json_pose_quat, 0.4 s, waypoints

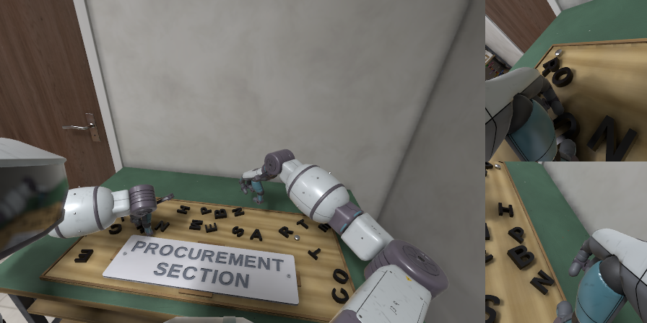R 799 -279 121, 1 0 -100, 82 57 1, 28, tips 24 25 133, 25 92 135, 8 54 93. L 717 164 8, 0 0 -100, -69 -72 0, 27, tips 24 -25 133, 25 -90 134, 8 -54 93. Base. Camera 28 -204 689, 89 -4 -46, -2 -100 5
{"right": {"position": [0.799, -0.279, 0.121], "rotation": [0.003, 0.466, 0.885, 0.003], "gripper": 0.028, "thumb": [0.024, 0.025, 0.133], "index": [0.025, 0.092, 0.135], "middle": [0.008, 0.054, 0.093]}, "left": {"position": [0.717, 0.164, 0.008], "rotation": [0.000, -0.929, 0.371, 0.001], "gripper": 0.027, "thumb": [0.024, -0.025, 0.133], "index": [0.025, -0.090, 0.134], "middle": [0.008, -0.054, 0.093]}, "base": [0.000, 0.000, 0.000]}

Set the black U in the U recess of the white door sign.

{"right": {"position": [0.800, -0.279, 0.121]}, "left": {"position": [0.717, 0.162, 0.008], "rotation": [-0.001, -0.929, 0.371, 0.002], "gripper": 0.028, "index": [0.024, -0.093, 0.135]}}
